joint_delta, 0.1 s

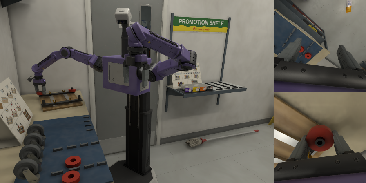R joints 133 54 -41 56 22 -68 111, 321 -766 62, 0 0 -100, 38 -93 0, 62. L joints 152 68 55 97 58 142 151, 437 392 357, 0 0 -100, 0 100 0, 94. Torso joints 779. Base. Camera 1098 906 550, -77 -58 -27, -61 79 2

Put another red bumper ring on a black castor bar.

R483507513496498512496490 B500500500
